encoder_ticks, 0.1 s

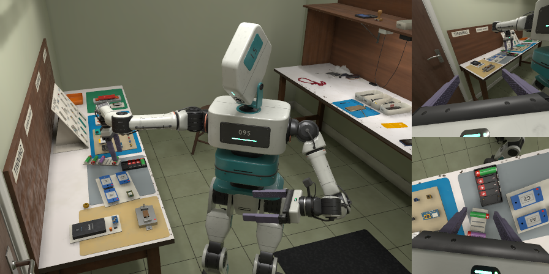R joints 98 56 93 82 77 85 121, -12 -688 57, -3 14 -99, 98 20 -1, 80. L joints 34 29 -8 99 110 -89 127, 447 85 234, -6 -97 -22, -100 7 -3, 128. Torso joints 336. Base. Camera 1460 212 1035, -85 -24 -47, -27 96 -1
3162,2690,3109,2983,2925,3013,3427,80,2434,2375,1954,3178,3297,1035,3493,128,336,0,0,2048

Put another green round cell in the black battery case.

3162,2691,3110,2984,2925,3012,3428,80,2434,2375,1954,3178,3297,1035,3493,128,336,0,0,2048
